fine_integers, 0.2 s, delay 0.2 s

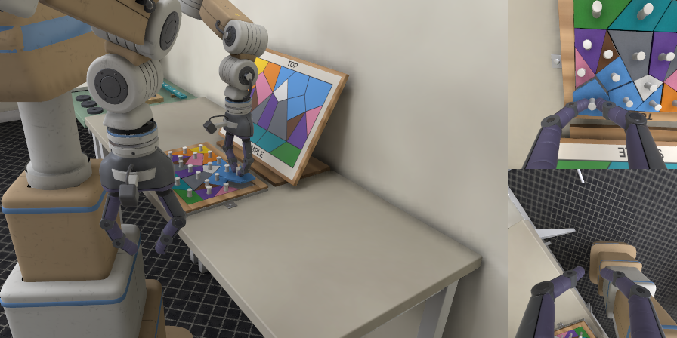R 237 -343 155, 0 0 -100, -100 0 0, 23, tips 0 -20 146, 0 20 146. L 382 92 51, 0 0 -100, -56 83 0, 6, tips 0 11 146, 0 -11 146. Base. Camera 343 -848 528, 7 89 -45, 100 -7 2
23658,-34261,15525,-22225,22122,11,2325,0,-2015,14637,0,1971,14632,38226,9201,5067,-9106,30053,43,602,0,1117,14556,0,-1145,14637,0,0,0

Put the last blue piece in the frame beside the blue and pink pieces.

23659,-34257,15527,-22229,22130,-3,2324,0,-2034,14643,0,1981,14627,38138,9532,4157,-8983,30100,77,0,0,841,14480,0,-675,14453,-2,-1,-3
